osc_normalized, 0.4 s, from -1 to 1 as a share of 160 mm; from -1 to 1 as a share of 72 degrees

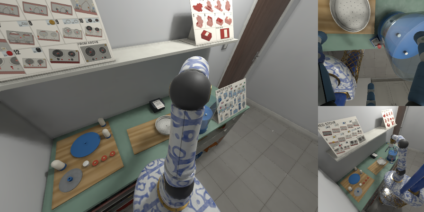R 356 -310 1161, 0 -1 -100, -55 -84 1, 142, tips 0 -93 140, 79 46 141, -80 46 141. Base. Camera 12 110 1623, 63 -36 -69, -50 -87 0

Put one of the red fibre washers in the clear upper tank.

[0.042, 0.348, -0.088, 0.000, 0.000, 0.072, -1.00, 0.000, 0.014, 0.015, -0.030, -0.017, 0.017, 0.026, -0.012, 0.021, 0.000, 0.000, 0.000]
